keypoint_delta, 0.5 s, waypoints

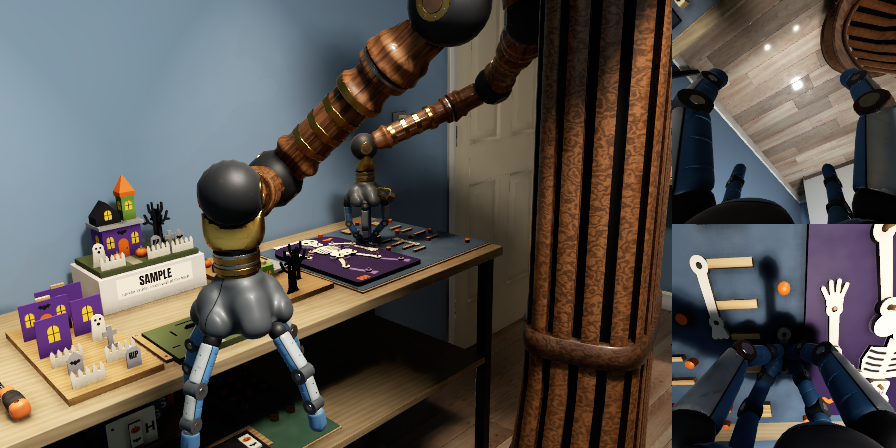R 74 528 1799, 0 100 0, -100 0 9, 7, tips 0 -13 178, 14 2 178, 2 14 178, -13 -3 178. L -136 432 730, 0 100 0, 53 0 85, 195, tips 0 110 179, 110 0 179, 0 -110 179, -110 0 179. Base. Camera 559, -1 26 97, 100 4 0

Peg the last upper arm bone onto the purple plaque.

R461455470492500498508499504t500506497i490498494m498489494r510503494 L501500499499498502499500502 B500500500
